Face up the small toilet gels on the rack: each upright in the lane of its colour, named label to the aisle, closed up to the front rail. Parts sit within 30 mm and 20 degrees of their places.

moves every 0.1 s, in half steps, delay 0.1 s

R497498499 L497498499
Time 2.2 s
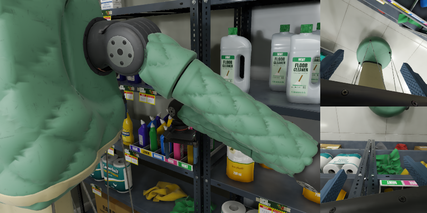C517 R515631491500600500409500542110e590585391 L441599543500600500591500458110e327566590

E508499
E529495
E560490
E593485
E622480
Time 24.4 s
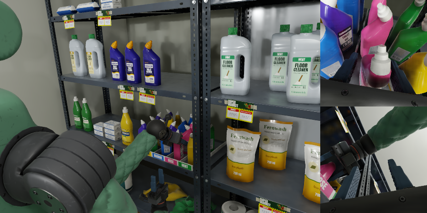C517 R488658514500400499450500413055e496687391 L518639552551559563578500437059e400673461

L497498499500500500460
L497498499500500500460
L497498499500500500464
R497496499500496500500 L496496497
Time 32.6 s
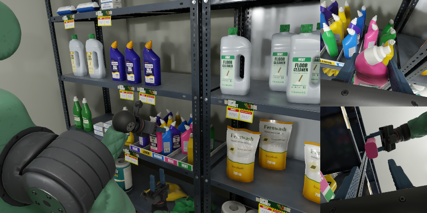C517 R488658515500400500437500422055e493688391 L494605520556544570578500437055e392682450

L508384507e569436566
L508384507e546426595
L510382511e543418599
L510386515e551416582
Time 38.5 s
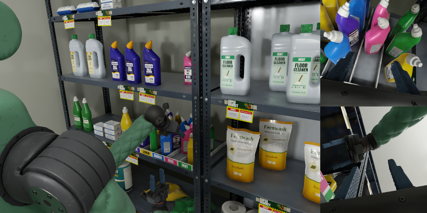C517 R488658515500400500437500422055e493688391 L514628548542569559581500441073e394663481

L516534523496500502500
L505514511498500501500
L501500502
hold
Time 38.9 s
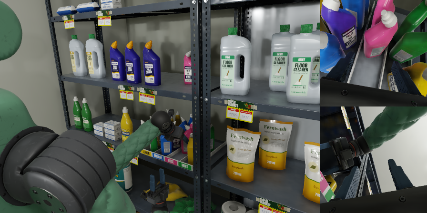C517 R488658515500400500437500422055e493688391 L518637554541571557581500442073e395662482

hold
L508498516
L522498534
L533500548500502500500
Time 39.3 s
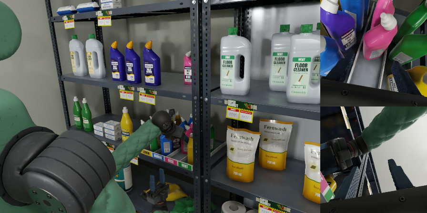C517 R488657515500400500437500422055e493688391 L519637555541571558581500442073e396662482

L538502553
L534504550
L530502541
L516500523501498497500
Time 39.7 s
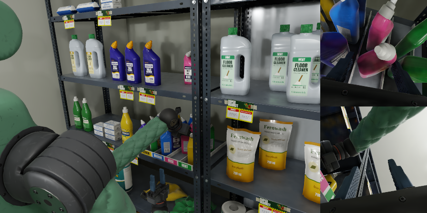C517 R488658515500400500437500422055e493688391 L528639567541571557581500441073e402655486

L504496507
hold
L496494500500500500460
L497498499500500500460
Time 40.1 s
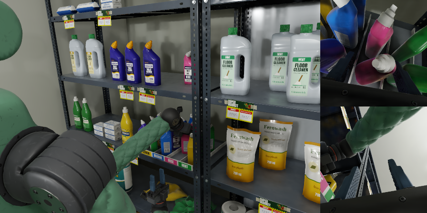C517 R488657515500400500437500422055e493688391 L529639569542570557581500442073e404653487

L497498499500500500460
L497498499500500500490
R499498498500502500500 L496496497500500500490
R497498499500520500500 L487488487500500500490
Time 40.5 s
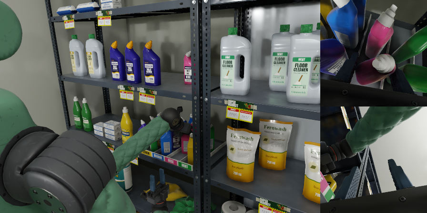C517 R488658515500400500437500422055e493688391 L529639569541571558581500442057e404653487

R497496499500542500500 L474478471
R495496498500568500500 L458470452e476518497
R496496497500590500500 L447464435
R497498499500598500500 L440464425
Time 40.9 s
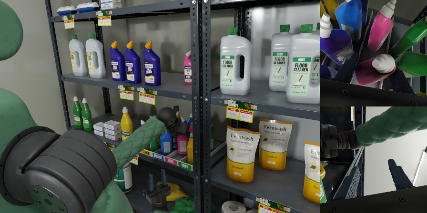C517 R488658515500400500412500452055e487690390 L523635562541571558581500442057e400656486

R499498498500600500500 L435470416500502500500
R499498498500600500500 L433478413
R498496501500602500500 L432484409
R497498499501602502500 L431490407
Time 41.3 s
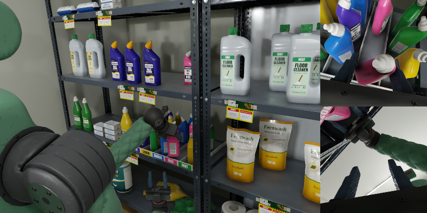C517 R488658515499400500401501514055e471692391 L511630547542570557581500441057e392665481

R497498499501602502500 L432494409e457538468
R497496499500598500500e441494525 L438498417e459534472
R497498499500596500500e473496518 L444502425500498500500e463530472
R499498498500594500500e499498512 L457504441
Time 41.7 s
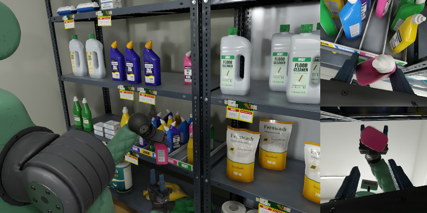C517 R488657515499400500437500578055e456692394 L497629528542570557581500441057e383673473

R502498499501596502500e501496511 L470502455
R501498497501582502500e497496513 L484500472
R499496498500562500500e501496511
R497496499500534500500
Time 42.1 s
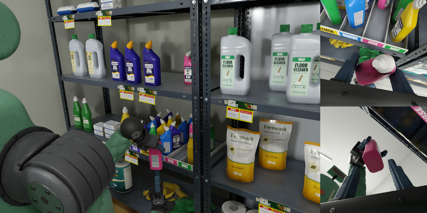C517 R488658515500400500499500600055e454692395 L491630519541570558581500442057e378677469

R497498499500512500500
R497498499500502500500e511500508
Re513500507
hold
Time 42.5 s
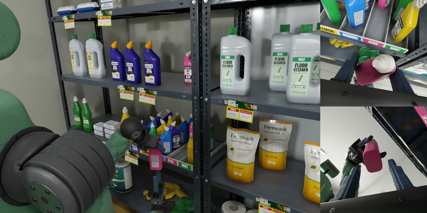C517 R488658515500400500515500599055e454692395 L491631519541571558581500442057e378677469

hold
hold
R500460496500502500500
R499424494500504500500
R497414495502506499500e502500499
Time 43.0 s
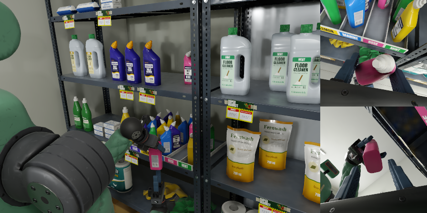C517 R488655515500400500515500599055e454692394 L491631519541571558581500442057e378677469

R496428497502506499500e530500498
R499456498e533500499
hold
hold
